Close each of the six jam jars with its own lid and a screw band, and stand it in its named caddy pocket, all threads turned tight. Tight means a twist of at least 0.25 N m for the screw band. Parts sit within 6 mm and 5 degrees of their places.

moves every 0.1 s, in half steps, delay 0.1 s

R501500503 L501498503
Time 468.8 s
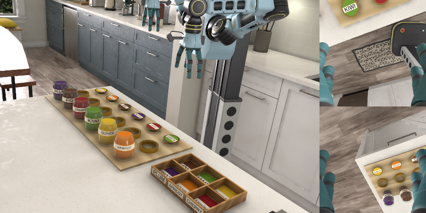C522 R491560644500600500528500404112t519434631i519566631m481566631r481434631e509492717 L530579535500600500472500596112t519566631i519434631m481434631r481566631e603519557

B504501505
B513505517
B525509534
R495502496 B537514549
B546518560
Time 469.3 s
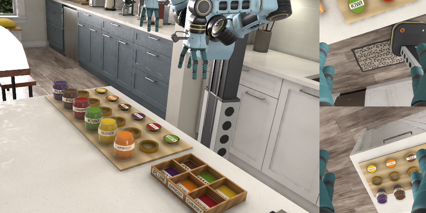C522 R488560635500600500535500406112t519434631i519566631m481566631r481434631e503492711 L534578529500600500465500594112t519566631i519434631m481434631r481566631e604519555

B550520566
B550520568
B547519564
B541516555
B531512541
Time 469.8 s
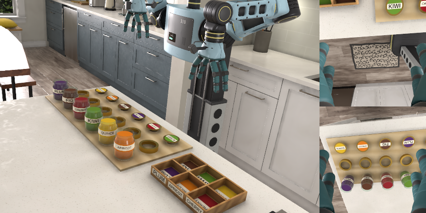C522 R477560593500600501557500418112t519434631i519566631m481566631r481434631e472492670 L548579502500600501443500582112t519566631i519434631m481434631r481566631e611519547

B519507525
hold
hold
hold
hold
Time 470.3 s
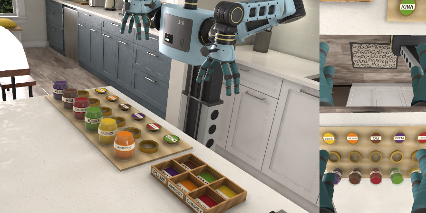C522 R477560588500600500560500420112t519434631i519566631m481566631r481434631e468492663 L552578500500600500440500580112t519566631i519434631m481434631r481566631e613519546

hold
hold
hold
hold
hold
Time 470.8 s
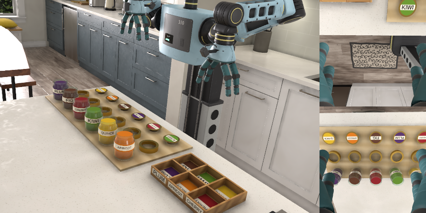C522 R477560586500600500560500420112t519434631i519566631m481566631r481434631e468492662 L551579498500600500440500580112t519566631i519434631m481434631r481566631e612519545

R504512500t500509500i500491500m500491500r500509500 L475544525518476531500t500490500i500510500m500510500r500490500
R504526489500498500500t500512500i500488500m500488500r500512500 L444590538539452558500t500488500i500512500m500512500r500488500
R509546478500486500500t500511500i500489500m500489500r500511500 L412622545564432572500t500489500i500511500m500511500r500489500
R512560470498472499500t500511499i500490499m500490499r500510499 L392622539580426566500t500489500i500511500m500511500r500489500
R514578465498456499500t500511500i500489500m500489500r500511500 L371610529595426544500t500489500i500511500m500511500r500489500
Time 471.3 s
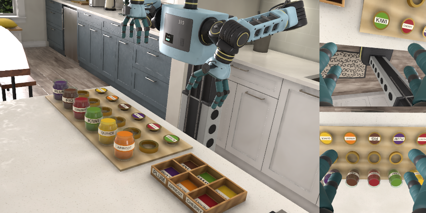C522 R478566584500600500565500424088t519449631i519553631m481553631r481447631e467494657 L539595506463590524426456551088t519552631i519447631m481447631r481553631e615529542

R515588463498444499500t500511500i500489500m500489500r500511500 L355594525603428517500t500489500i500511500m500511500r500489500
R516596459500436500500t500505500i500489500m500489500r500511500 L341576528602428486500t500491500i500511500m500511500r500489500
R517598457497434501500t500505500i500496500m500496500r500504500 L334560534597428461500t500499500i500501500m500501500r500499500
R519600456497434501500t500504500i500496500m500496500r500504500 L333544548584424439500t500499500i500501500m500501500r500499500
R521598457497434501500t500501500i500499500m500499500r500501500 L337532559570422425500i500501500m500501500r500499500e375626457
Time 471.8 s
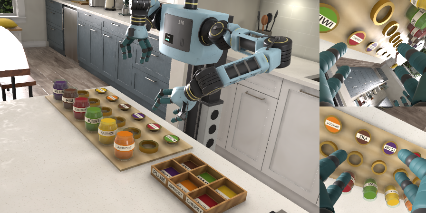C522 R481584575500600501589500455066t519459631i519541631m481541631r481459631e463501646 L510610511448567553415451479067t519541631i519458632m481458632r481542632e603553525

R521600459498432499500t500501500i500498500m500498500r500502500 L357518569548420411500t500498500
R521598459498432499500t500501500 L389510570526422401500
R519600456498432499500 L439508556504422396500
R519600456497434501500e497588437 L490514537487422396500i500501500m500501500
R519600456497432501500t500501500i500498500m500498500r500502500e488606442 L551526507472418401500i500502500r500499500
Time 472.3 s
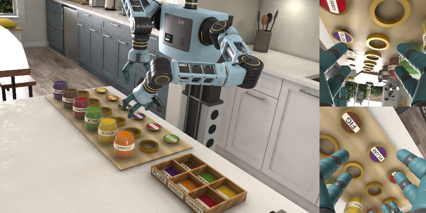C522 R485606565500600501600500503062t519461631i519539631m481539631r481461631e462515631 L487615523469582548434518427064t519540631i519459631m481459632r481541632e579571518

R521600459497434501500i500500499m500500499r500500499e486616449 L599540483461416407500t500499500i500501500
R516598465497436501500t500501500i500498500m500498500r500502500e486616460 L632548464455412424500m500501500
R512590475496442500500i500499500m500499500r500501500e490604470 L647550454453410445500i500501500r500499500
R508564486496460500500e493572484 L637546457457416472500i500502500m500502500r500498500
Re497540492 L615538464464428494500t500499500i500501500m500501500r500499500
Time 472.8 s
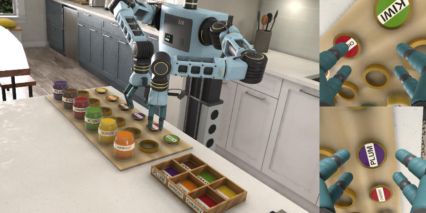C522 R488627557500600501587499549059t519462631i519538631m481538631r481462631e460540620 L512625516502600509509509401062t519539631i519461632m481460632r481540632e587565519

L575524480477454504500i500501500
L538510491i500502500m500502500r500499500
R499500504500500500500
R497500503 Li500501500m500501500
hold
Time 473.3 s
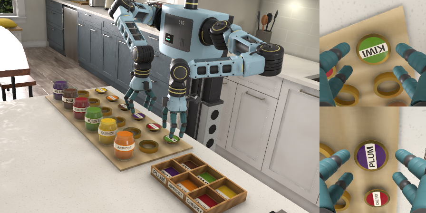C522 R488629556500600500586500552059t519462631i519538631m481538631r481462631e459542620 L521629512500600499529500404060t519538631i519462632m481462632r481539632e596560522

hold
hold
hold
R502498505 L502496505
hold
R500498504 L502498505
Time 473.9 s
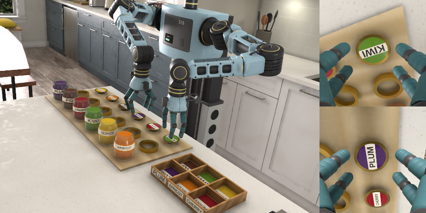C522 R488629557500600500586500552059t519462631i519538631m481538631r481462631e459542620 L521628513500600500529500404060t519538631i519462632m481462632r481539632e596560522

hold
R500498504
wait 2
R499518502e499522497 L499518502
R497536501e494542498 L498536499500498500500
R497544501 L498544499
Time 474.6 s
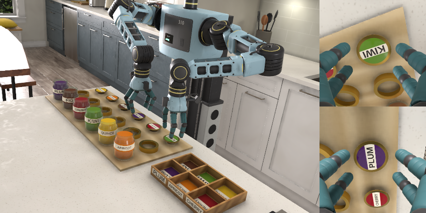C522 R488629557500600500586500552059t519462631i519538631m481538631r481462631e459542620 L521629513500600500529500404060t519538631i519462632m481462632r481539632e596560522

R499536502 L500536500
R501522503 L501520503
hold
hold
hold
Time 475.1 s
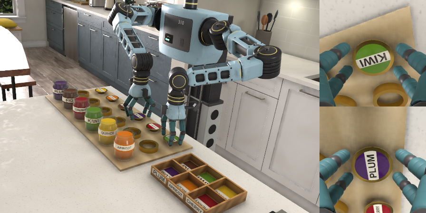C522 R488636556500600500586500552059t519462631i519538631m481538631r481462631e459548620 L521636512500600500530500404060t519538631i519462632m481462632r481539632e595562522

hold
hold
hold
L499498502
R499498502
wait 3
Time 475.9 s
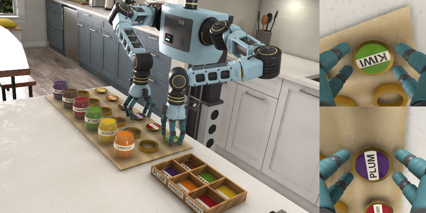C522 R488636556500600500586500552059t519462631i519538631m481538631r481462631e459548620 L521636512500600500530500404060t519538631i519462632m481462632r481539632e595562522

R501502503t500505500i500495500m500495500r500505500 L499502502t500495500i500505500m500505500r500495500
R501504503 L499504502
Rt500505500i500495500m500495500r500505500 Lt500495500i500505500m500505500
R499498504t500504500i500495500m500495500r500505500 L501498503t500495500i500505500m500505500r500495500
R491476505t500501500i500498500m500498500r500502500 L499482504t500499499i500502499m500502499r500499499
